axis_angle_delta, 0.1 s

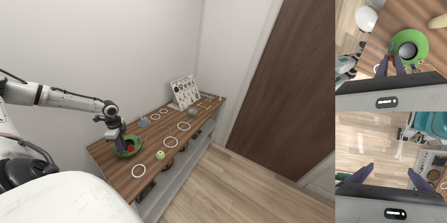R 296 -304 376, 0 0 -100, 0 100 0, 128. L 295 516 87, 0 -1 -100, 76 65 -1, 22. Base. Head 40 32. Camera 139 58 590, 65 55 -53, 64 -77 0

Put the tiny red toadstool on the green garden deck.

right position: 0.0 0.0 0.0
left position: 0.0 0.0 -0.1; rotation: 0.76 -0.65 0.00 0.3; gripper: 0.1
head: -0.1 0.1
